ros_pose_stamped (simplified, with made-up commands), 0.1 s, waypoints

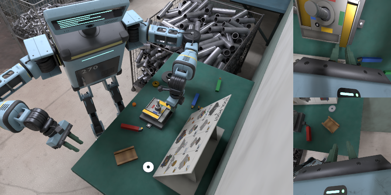R 503 -259 150, 45 47 -76, 72 -70 0, 28. L 490 269 62, -3 3 -100, -44 90 4, 20. Base. Camera 1042 -206 1003, -56 31 -76, 49 87 -1
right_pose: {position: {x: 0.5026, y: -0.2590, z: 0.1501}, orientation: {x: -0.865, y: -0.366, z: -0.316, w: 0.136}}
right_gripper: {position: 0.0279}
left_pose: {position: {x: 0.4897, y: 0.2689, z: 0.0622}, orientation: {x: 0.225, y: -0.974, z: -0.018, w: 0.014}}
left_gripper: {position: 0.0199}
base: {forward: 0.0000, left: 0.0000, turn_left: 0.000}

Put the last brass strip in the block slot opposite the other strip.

right_pose: {position: {x: 0.5024, y: -0.2582, z: 0.1497}, orientation: {x: -0.866, y: -0.362, z: -0.317, w: 0.133}}
left_pose: {position: {x: 0.4885, y: 0.2681, z: 0.0576}, orientation: {x: 0.225, y: -0.974, z: -0.018, w: 0.014}}
left_gripper: {position: 0.0000}
base: {forward: -0.0002, left: 0.0000, turn_left: 0.000}
